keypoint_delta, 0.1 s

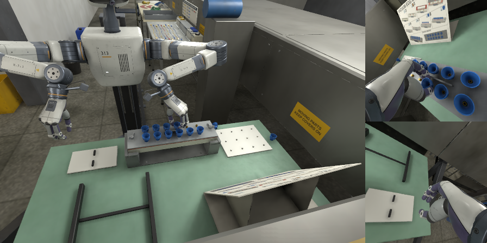R -439 524 511, 1 100 1, -15 1 -99, 26, tips 15 27 125, 24 67 125, 6 68 125, -10 40 66, -21 39 60. L 2 550 612, 1 100 -2, -90 1 44, 20, tips 16 -29 124, 23 -63 124, 8 -65 124, -10 -43 55, -22 -42 51. Base. Camera 690, 3 65 76, 100 -5 0

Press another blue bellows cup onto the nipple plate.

R501500498501501506500501497t500499499i500500500m499500500r500501500l500500500 L501512500512500496485500509t503461482i498516495m498521491r500500500l500500500 B500500500
